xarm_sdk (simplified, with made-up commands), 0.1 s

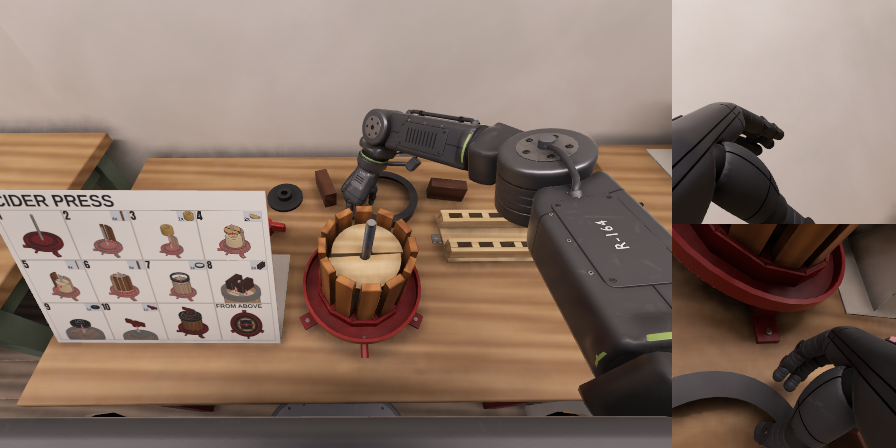R 560 -67 38, 17 -17 -97, -69 69 -24, 36, tips 12 15 105, 20 64 105, 6 64 105, -9 34 55, -18 33 49. L 451 405 419, 55 -27 -79, -71 34 -62, 81, tips 13 10 103, 18 -89 104, 3 -90 105, -11 -90 102, -24 -88 86. Base. Head 0 54. Camera 126 2 584, 58 0 -82, 0 -100 0
right.set_servo_cartesian([559.9, -67.2, 37.9, -166.3, 0.1, -135.0])
right.set_gripper_position(380)
right.move_thumb(12.4, 15.3, 104.8)
right.move_index(20.0, 64.0, 105.1)
right.move_middle(5.6, 63.8, 105.4)
right.move_ring(-8.7, 34.3, 55.1)
right.move_little(-18.4, 33.4, 49.4)
left.set_servo_cartesian([450.6, 404.6, 419.3, -142.0, -0.2, -115.4])
left.set_gripper_position(850)
left.move_thumb(12.6, 10.3, 103.3)
left.move_index(17.7, -89.0, 104.3)
left.move_middle(3.4, -89.5, 105.3)
left.move_ring(-10.5, -90.1, 102.1)
left.move_little(-23.7, -87.9, 85.7)
base.move(0.0, 0.0, 0.0)
head.move(-0.1, 54.5)

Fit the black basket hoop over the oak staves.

right.set_servo_cartesian([560.1, -67.3, 21.1, -166.2, 0.2, -134.9])
right.set_gripper_position(271)
right.move_thumb(12.4, 21.3, 104.7)
right.move_index(20.0, 60.4, 105.0)
right.move_middle(5.7, 59.5, 105.4)
right.move_ring(-8.7, 34.3, 54.5)
right.move_little(-17.6, 32.7, 50.1)
left.set_servo_cartesian([450.8, 404.7, 419.2, -142.0, -0.2, -115.5])
base.move(0.1, 0.0, 0.0)
